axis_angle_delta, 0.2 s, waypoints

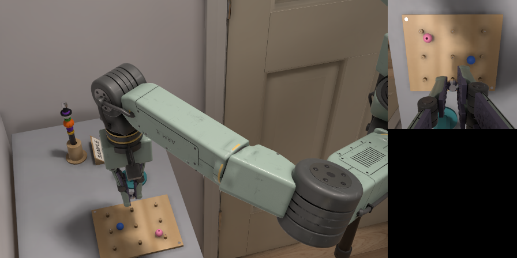R 685 -207 97, 0 0 -100, 97 -24 0, 11. Base. Camera 930 478 914, -36 -64 -68, -87 49 0

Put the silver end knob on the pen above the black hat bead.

position: -0.9 -1.9 4.8; rotation: -0.04 -0.02 1.00 0.6; gripper: 0.8
base: 0.0 0.0 0.0
